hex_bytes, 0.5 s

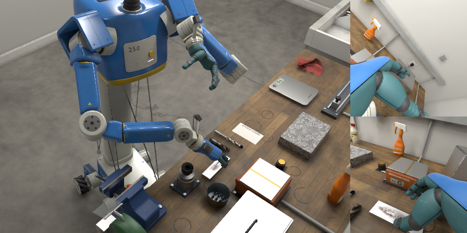R 249 1162 1029, 31 87 39, 77 0 -63, 58, tips 15 11 125, 21 83 125, 4 84 125. L 133 752 1016, -33 8 -94, -86 -43 27, 94, tips 15 8 124, 21 -101 126, 4 -101 125. Base. Camera 2127, 5 68 73, 100 -7 0

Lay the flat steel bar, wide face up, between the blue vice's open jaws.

733801A6D7FA81B7FA6608008008008008008008008008008008008008008008007CC80271F8047FE8C38058018D4800800800800
